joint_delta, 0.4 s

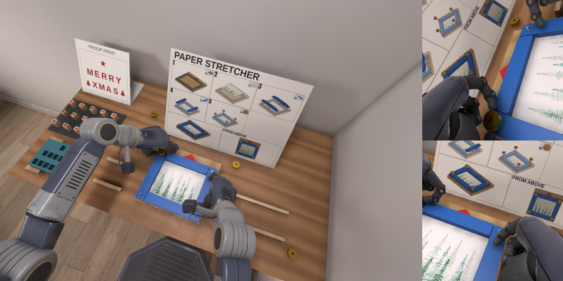R joints -9 -12 -4 100 14 -47 16, 407 -59 847, 1 43 -90, 100 -2 -1, 48, tips 16 3 124, 15 90 124, 6 43 74, -10 40 66, -22 39 59. L joints 1 10 -1 83 27 -67 -50, 482 124 834, 0 0 -100, -71 70 0, 13, tips 8 -28 107, 26 -67 109, 6 -45 69, -10 -42 61, -21 -40 56. Torso joints 686. Base. Camera 261 -104 1470, 45 12 -88, 33 -94 4

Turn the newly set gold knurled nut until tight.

R499500498489497504501485t499507500i499496500m500500500r500500500l500500500 L500501500499500499500487t511496499i492505499m500500499r500500499l500500500 B500500500
